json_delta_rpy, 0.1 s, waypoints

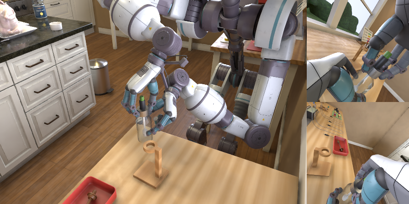R 664 -73 142, 0 1 -100, 91 -41 0, 34, tips 20 29 153, 30 84 154, 6 83 153. L 655 -68 62, 79 -39 -46, -42 -90 4, 32, tips 21 -22 153, 22 -93 154, 9 -56 79. Base. Camera 1212 387 636, -67 -50 -54, -59 80 -1

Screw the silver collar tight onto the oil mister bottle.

{"right": {"position": {"x": 1.4, "y": -0.4, "z": 0.0}, "rotation": {"roll": -0.7, "pitch": 0.0, "yaw": -25.0}, "grip": 0.16, "thumb": {"thumb_x": 4.0, "thumb_y": 24.0, "thumb_z": -6.0}, "index": {"index_x": 0.0, "index_y": -18.0, "index_z": -5.0}, "middle": {"middle_x": 0.0, "middle_y": -5.0, "middle_z": -1.0}}, "left": {"position": {"x": 0.7, "y": 0.6, "z": -0.9}, "rotation": {"roll": -0.1, "pitch": 0.4, "yaw": 0.1}, "grip": 0.15, "thumb": {"thumb_x": 2.2, "thumb_y": -34.9, "thumb_z": -9.0}, "index": {"index_x": 4.9, "index_y": 33.6, "index_z": -8.9}, "middle": {"middle_x": 0.0, "middle_y": 0.9, "middle_z": -0.1}}, "base": {"forward": 0.1, "left": 0.3, "turn_left": 0.0}}
